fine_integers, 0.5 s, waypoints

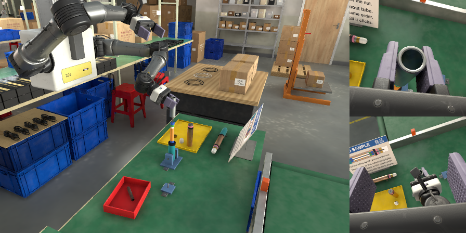R 518 37 1361, 89 -17 -42, -19 -98 0, 94. L 635 5 1071, 90 3 -42, 4 -100 0, 26. Base. Camera 1030 -935 1496, -34 83 -44, 92 40 3
51837,3737,136111,25564,-2384,16293,9387,63525,501,107070,-26360,-498,-16745,2605,0,0,0

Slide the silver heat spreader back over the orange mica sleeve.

51834,3740,136117,25556,-2409,16308,9387,63557,556,99262,-26365,-493,-16739,2035,0,-9,-3
